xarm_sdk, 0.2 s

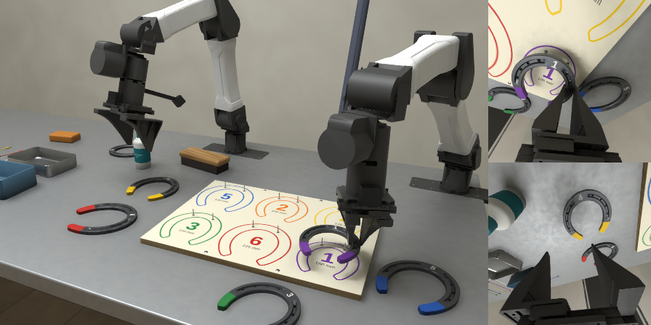R 386 -383 92, 27 -6 -96, 23 97 0, 75. L 493 158 42, 14 5 -99, -37 93 0, 16. Camera 1122 270 404, -83 -42 -35, -46 89 1
right.set_servo_cartesian([385.9, -383.0, 92.2, 179.8, 15.8, 166.7])
right.set_gripper_position(846)
left.set_servo_cartesian([493.2, 158.0, 41.6, 180.0, 8.4, -158.3])
left.set_gripper_position(185)

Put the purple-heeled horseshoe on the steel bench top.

right.set_servo_cartesian([385.9, -383.0, 92.3, 179.8, 15.8, 166.6])
left.set_servo_cartesian([493.0, 158.0, 42.0, 179.9, 8.3, -158.3])
left.set_gripper_position(71)
